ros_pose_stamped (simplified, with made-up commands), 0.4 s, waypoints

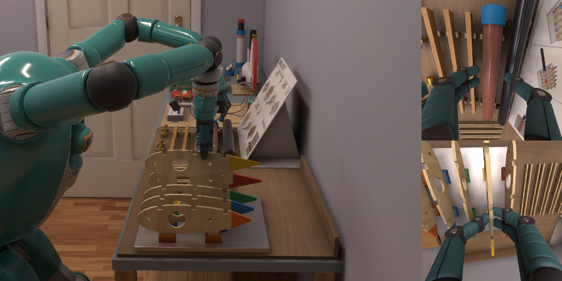R 488 -170 168, -1 11 -99, 0 99 11, 0, tips 0 -10 144, 12 7 146, -12 7 146. L 506 422 95, 3 0 -100, 100 1 3, 42, tips 0 30 146, 12 -29 147, -12 -29 147. Base. Camera 504 -1585 628, 0 96 -29, 100 0 1
right_pose: {position: {x: 0.4877, y: -0.1699, z: 0.1683}, orientation: {x: 0.000, y: -0.998, z: -0.056, w: 0.006}}
right_gripper: {position: 0.0000}
right_thumb: {thumb_x: 0.0000, thumb_y: -0.0097, thumb_z: 0.1443}
right_index: {index_x: 0.0115, index_y: 0.0069, index_z: 0.1462}
right_middle: {middle_x: -0.0115, middle_y: 0.0070, middle_z: 0.1458}
left_pose: {position: {x: 0.5064, y: 0.4221, z: 0.0954}, orientation: {x: 0.703, y: 0.711, z: 0.011, w: 0.011}}
left_gripper: {position: 0.0422}
left_thumb: {thumb_x: 0.0000, thumb_y: 0.0304, thumb_z: 0.1459}
left_index: {index_x: 0.0115, index_y: -0.0289, index_z: 0.1468}
left_middle: {middle_x: -0.0115, middle_y: -0.0289, middle_z: 0.1468}
base: {forward: 0.0000, left: 0.0000, turn_left: 0.000}

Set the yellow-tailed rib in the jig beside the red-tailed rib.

right_pose: {position: {x: 0.4889, y: -0.1696, z: 0.1287}, orientation: {x: -0.001, y: -0.998, z: -0.055, w: 0.006}}
right_thumb: {thumb_x: 0.0000, thumb_y: 0.0178, thumb_z: 0.1271}
right_index: {index_x: 0.0115, index_y: -0.0157, index_z: 0.1344}
right_middle: {middle_x: -0.0115, middle_y: -0.0148, middle_z: 0.1342}
left_pose: {position: {x: 0.5066, y: 0.4223, z: 0.0953}, orientation: {x: 0.703, y: 0.711, z: 0.011, w: 0.011}}
left_gripper: {position: 0.0426}
left_thumb: {thumb_x: 0.0000, thumb_y: 0.0303, thumb_z: 0.1459}
left_index: {index_x: 0.0115, index_y: -0.0290, index_z: 0.1469}
left_middle: {middle_x: -0.0115, middle_y: -0.0290, middle_z: 0.1469}
base: {forward: -0.0001, left: 0.0001, turn_left: 0.000}
